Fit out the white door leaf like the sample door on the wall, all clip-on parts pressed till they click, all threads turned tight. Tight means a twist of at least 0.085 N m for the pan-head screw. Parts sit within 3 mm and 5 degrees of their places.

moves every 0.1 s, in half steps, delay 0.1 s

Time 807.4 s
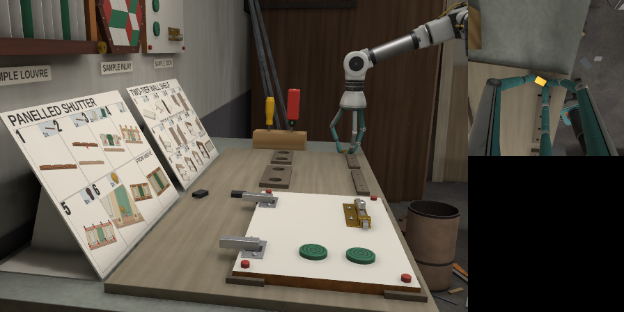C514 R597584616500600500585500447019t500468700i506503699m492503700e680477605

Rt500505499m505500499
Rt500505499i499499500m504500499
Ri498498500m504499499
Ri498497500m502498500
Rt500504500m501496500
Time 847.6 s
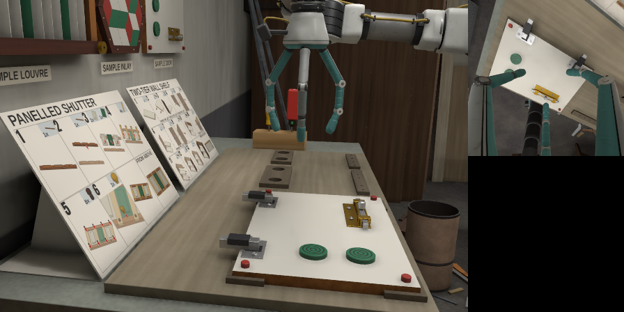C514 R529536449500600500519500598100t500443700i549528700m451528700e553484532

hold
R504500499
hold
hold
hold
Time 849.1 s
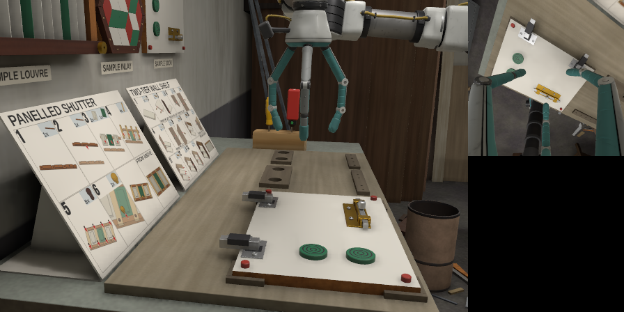C514 R530536448500600500519500598100t500443700i549528700m451528700e553482532

done
